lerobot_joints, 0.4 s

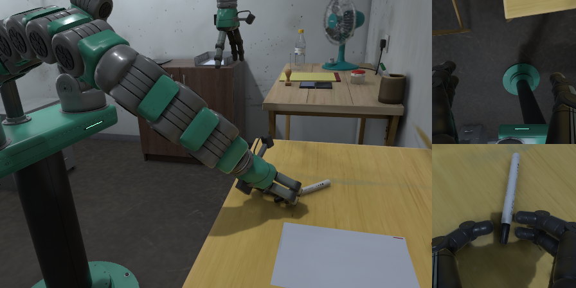R joints -18 23 17 12 38 16 -17, 896 -95 8, 46 54 -71, 87 -45 22, 26, tips 0 -22 129, 12 21 131, -12 21 131. L joints 3 10 0 16 -1 29 84, 637 249 245, 0 0 -100, -6 -100 0, 126, tips 0 75 145, 12 -74 147, -12 -74 147. Camera 1034 -742 398, -39 84 -37, 92 40 -4
{"right_j1.pos": -18.4, "right_j2.pos": 22.6, "right_j3.pos": 17.4, "right_j4.pos": 11.6, "right_j5.pos": 38.5, "right_j6.pos": 16.1, "right_j7.pos": -16.6, "right_grip.pos": 21, "right_thumb_x.pos": 0.0, "right_thumb_y.pos": -22.0, "right_thumb_z.pos": 129.4, "right_index_x.pos": 11.5, "right_index_y.pos": 21.3, "right_index_z.pos": 130.5, "right_middle_x.pos": -11.5, "right_middle_y.pos": 21.3, "right_middle_z.pos": 130.5, "left_j1.pos": 2.9, "left_j2.pos": 9.9, "left_j3.pos": 0.4, "left_j4.pos": 16.1, "left_j5.pos": -0.7, "left_j6.pos": 28.7, "left_j7.pos": 83.5, "left_grip.pos": 100, "left_thumb_x.pos": 0.0, "left_thumb_y.pos": 75.0, "left_thumb_z.pos": 145.5, "left_index_x.pos": 11.5, "left_index_y.pos": -73.9, "left_index_z.pos": 146.6, "left_middle_x.pos": -11.5, "left_middle_y.pos": -73.9, "left_middle_z.pos": 146.6}

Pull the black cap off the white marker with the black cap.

{"right_j1.pos": -18.5, "right_j2.pos": 22.6, "right_j3.pos": 17.4, "right_j4.pos": 11.7, "right_j5.pos": 38.6, "right_j6.pos": 16.1, "right_j7.pos": -16.9, "right_grip.pos": 11, "right_thumb_x.pos": 0.0, "right_thumb_y.pos": -14.0, "right_thumb_z.pos": 126.9, "right_index_x.pos": 11.5, "right_index_y.pos": 14.3, "right_index_z.pos": 128.5, "right_middle_x.pos": -11.5, "right_middle_y.pos": 14.3, "right_middle_z.pos": 128.5, "left_j1.pos": 0.9, "left_j2.pos": 10.4, "left_j3.pos": 2.9, "left_j4.pos": 15.7, "left_j5.pos": -0.3, "left_j6.pos": 28.2, "left_j7.pos": 74.5, "left_grip.pos": 79, "left_thumb_x.pos": 0.0, "left_thumb_y.pos": 59.2, "left_thumb_z.pos": 145.8, "left_index_x.pos": 11.5, "left_index_y.pos": -55.9, "left_index_z.pos": 146.9, "left_middle_x.pos": -11.5, "left_middle_y.pos": -55.9, "left_middle_z.pos": 146.9}
